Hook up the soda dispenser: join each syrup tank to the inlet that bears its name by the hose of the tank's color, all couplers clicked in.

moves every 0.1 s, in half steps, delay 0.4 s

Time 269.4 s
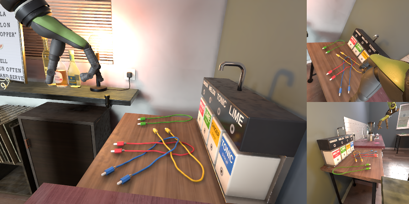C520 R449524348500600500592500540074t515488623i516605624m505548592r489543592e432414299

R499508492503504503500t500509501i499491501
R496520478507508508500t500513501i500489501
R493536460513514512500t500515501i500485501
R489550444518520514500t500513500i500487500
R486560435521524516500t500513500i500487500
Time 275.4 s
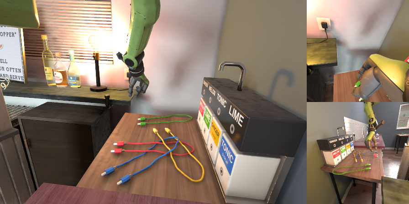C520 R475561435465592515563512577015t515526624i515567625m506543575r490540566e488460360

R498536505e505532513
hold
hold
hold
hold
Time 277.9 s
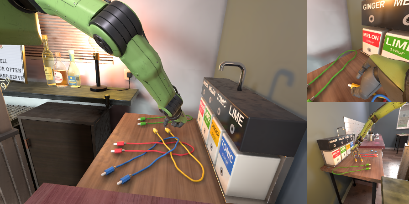C520 R519588413469582547587506548015t515526624i515567625m506543575r490540566e476496345

R497536499503510490500
R498532501501508491500
R499526503502506493500
R498520501500504496500
R498512501
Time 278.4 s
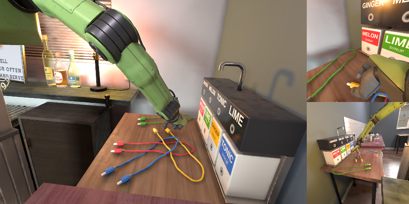C520 R519592413474583549589502545015t515526624i515567625m506543575r490540566e473499344

hold
hold
hold
R501502502500500500500t500504500i500497500
Rt500505500i500496500
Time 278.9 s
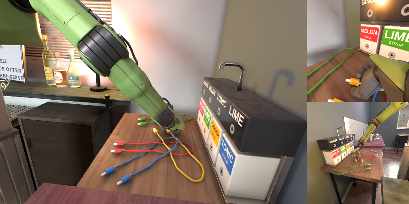C520 R519597413479584551591497542015t515526624i515567625m506543575r490540566e468507344

hold
Rt499504500i500496500
Rt499504500i500496500
R500500500t499504500i500496500
Rt499505500i499500500
Rt500506498i501494498m500500499
Rt501517494i503482494m500500497r500500497
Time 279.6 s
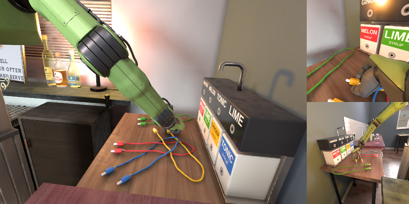C520 R519597414480584551591497542008t516531625i516563625m506543575r490540566e468508344

Rt502527488i505472487
Rt501521492i504478491m500500497r500500497
R502490499501498502500t500513496i502487496m500500497r500500497
R502478499500496504500t500512496m500500497
R504464500499492509500t501512496m500500497r500500497
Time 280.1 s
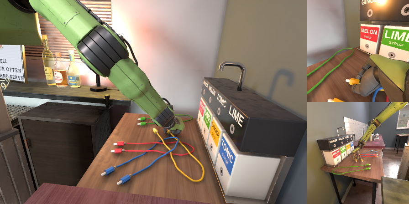C520 R519597413480584550591497542004t516533624i516561625m506544573r490540565e468507344

R504458500498490511500t502512496i501487495m500500497r500501497
R503458503496490512500
R500464504496490512500m500500497r500501497
R498478505
R498492501i501488496m500500497r500501498
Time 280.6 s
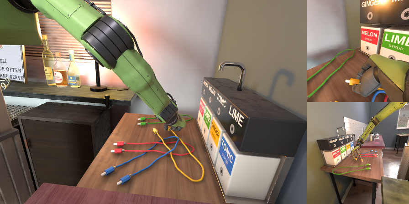C520 R520591413473583549589502546005t515533624i517560625m506544568r490540560e473500344

hold
R499500498500500500500
R500500500m500501499r500501499
R503500501500502500500
R514498503496510500500
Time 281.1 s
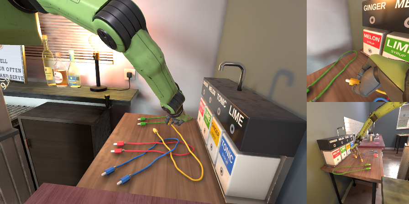C520 R519586414466582546586508550005t516532624i516560625m506544564r490542556e477493346

R525500503491522499500
R533500507488536496500
R534502506489546494500
R532502505490550491500
R524500501491552488500
R516500496492554486500
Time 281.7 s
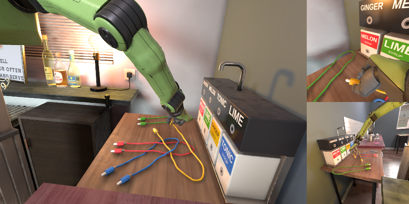C520 R522586414470583546590509543005t516532624i516560625m506545563r490543556e478492347

R511500489492554486500
R509500479492556486500
R512498474492556486500
R513500467495558487500
R517500459496558489500t502513496
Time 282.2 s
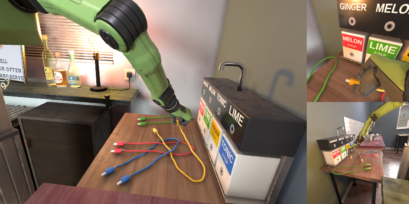C520 R530587415498588547600503499005t516532624i516560625m506545563r490543556e478494347

R518500452496558489500
R519498448496558489500
R517498444496560491500
R515500443496560491500
R510500443496558491500
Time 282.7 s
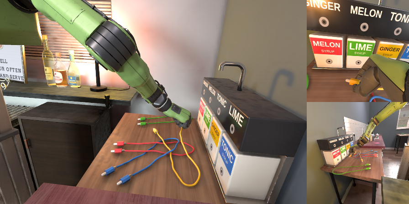C520 R535587407529589535587491451005t516532624i516560625m506545563r490543556e471506347

R506500442496558489500
R501502442494558490500
R496504444495558491500t502515495i502487495
R492502452495552491500t502514496i502488496
R492502458495548491500
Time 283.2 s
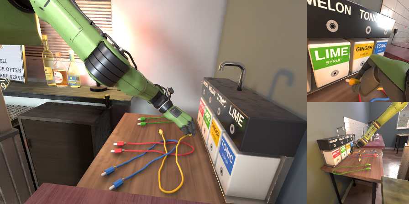C520 R539587391550586509546483413005t516532624i516560625m506545563r490543556e467518355

R502500465495540493500
R512500474497530497500
R524500484499518498500
R527500492502508499500
R520498497
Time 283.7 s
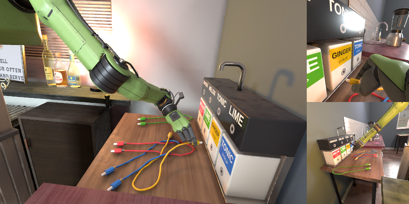C520 R539588378554582483503477403005t517533624i516560625m506545563r490543556e467523363

hold
R500498500
hold
hold
hold
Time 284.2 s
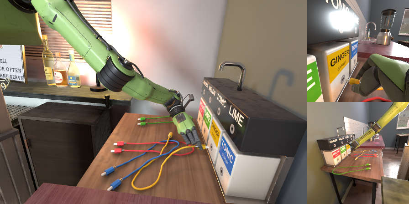C520 R544588373552581475488477403005t517533624i516560625m506545563r490543556e469524371

R504498500499498503500
R509498501499496503500
R511498502
R511500500
R511500500500500500500
R511500500500500500500
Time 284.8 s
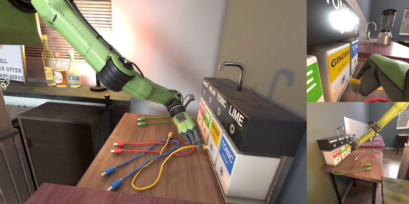C520 R544588373552582475489477403005t517533624i516560625m506545563r490543556e469524370

hold
R504498500500500500500t501515495i502487495
Rt502518494i503483494
Rt503521492i504481492
Rt504523491i504478491
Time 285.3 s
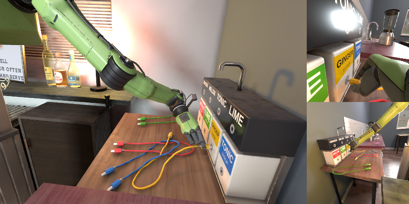C520 R546588373551582476490478403005t516533624i516560625m506545563r490543556e470523372

Rt504526489i504475489
Rt504528488i504472487
Rt505528488
R504502500502500499500t506532484i506468483
R508502503t506533484i507467483
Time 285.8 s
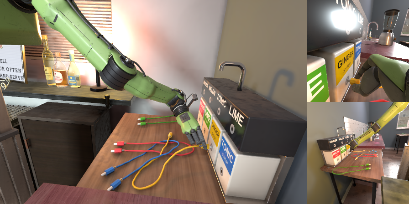C520 R547587373551582476490478403004t516534624i516561625m506545563r490543556e470523372

R514502503504500499500t506533483
R521502505506500498500
R526502507506498500500i507466482
R527502509506498500500t506532484
R528500506t504532484
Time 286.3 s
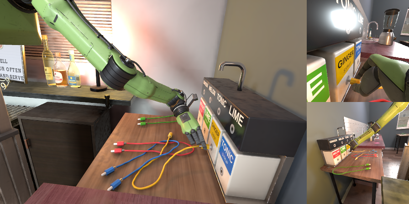C520 R547588374551583476490478403003t515535624i516561625m506545563r490543556e470523373

R527498505
R526498507
R524502512504498499500
R520504514506496498500
R522506507
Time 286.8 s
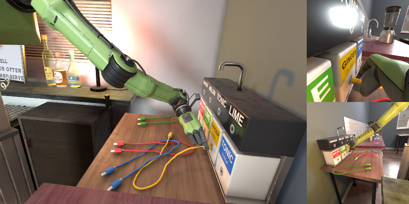C520 R549588374551583478489482402002t514537623i515563625m506545563r490543556e471523376

hold
R522504507
R517502504500496500500
R504502499496496500500
R497500497494496500500
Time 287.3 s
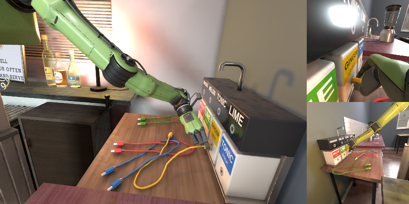C520 R550588374552583480489483402001t513538622i515564625m506545563r490543556e472523377

R492500497
R490500497
R493500498498498501500
Rt502529486i506468485
R494500500t502533483i507466483
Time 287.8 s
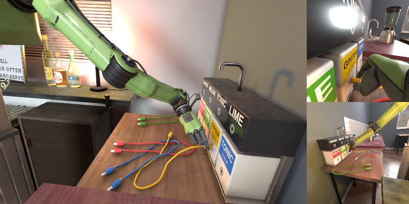C520 R550588374551583478490480402002t515537623i515563625m506545563r490543556e471523375

Rt501532484i506467484
Rt501516494i503483494
Rt500499500i501500500
Rt500499500i500502500
Rt499498500i499503500
Rt499498500i499504500
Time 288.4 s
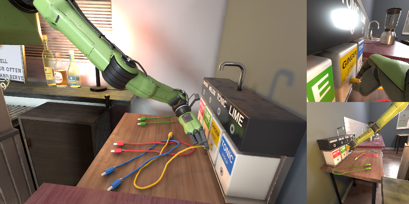C520 R549588374552583477491479403003t517535623i516562625m506545563r490543556e471523373

Rt498491500i499507500m500499503r500499503
Rt498490500i500505500m500497504r500499505
Rt499493500i500503500m500498507r500499505
Rt499498500m500500506r500499506
Rm500501506r500499505
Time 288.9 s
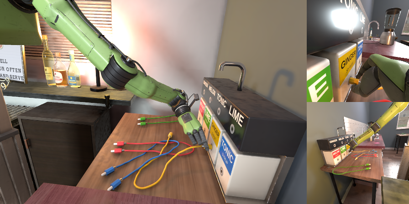C520 R548588373551583477491479403009t517531624i515566625m506545563r490543556e471523373

R495486504497500499500m500501504r500499504
R487468511491500499500
R472462515486494508500r500499501
R456474513481486518500m500500501
R448490509478478528500r500500501
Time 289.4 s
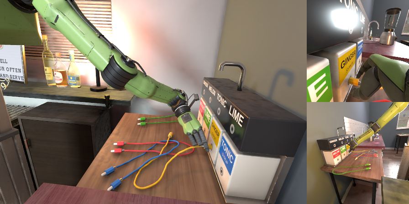C520 R548588373551583477491479403018t515523624i515570625m506543572r490541564e471523373

R444502504477474535500
R442510501478472536500
R444512498479472536500
R448512498482476532500
R452510499485478527500
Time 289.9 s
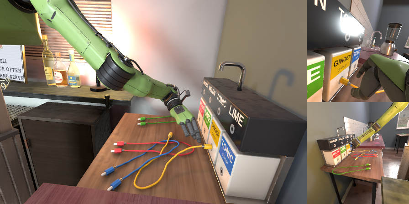C520 R537582376541586470509463408018t515523624i515570625m506543574r490540566e469522365

R459508499488482524500
R465504498490484519500
R477502500494490513500
hold
hold
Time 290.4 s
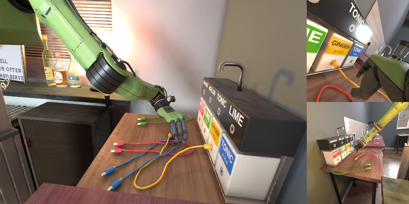C520 R524584376526590464537456418018t515523624i515570625m506543574r490540566e465522359

R500500500500500500500
hold
hold
R500494500
R500480500e500482500
R500464500e500464500
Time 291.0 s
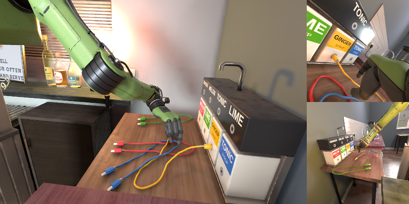C520 R520585375521590462545456422018t515524624i515570625m506543574r490540566e464522356

R500452500e500452500
R497450499e500452500
R498456501e500456500
R500472500e500470500
hold
